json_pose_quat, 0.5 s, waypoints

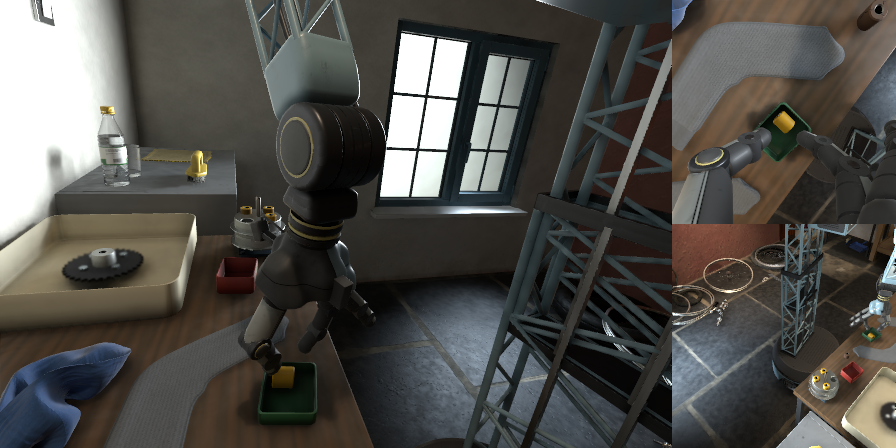R 445 -146 76, 5 -15 -99, -95 -31 -1, 34, tips 0 -30 176, 30 124 157, 0 28 178, -30 125 157. Base. Camera 589 202 400, -46 -81 -35, -88 46 8
{"arm": {"position": [0.445, -0.146, 0.076], "rotation": [0.045, 0.805, -0.587, 0.067], "gripper": 0.034, "thumb": [0.000, -0.030, 0.176], "index": [0.030, 0.124, 0.157], "middle": [0.000, 0.028, 0.178], "ring": [-0.030, 0.125, 0.157]}, "base": [0.000, 0.000, 0.000]}

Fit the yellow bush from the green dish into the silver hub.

{"arm": {"position": [0.437, -0.166, 0.078], "rotation": [0.082, 0.905, -0.360, 0.209]}}
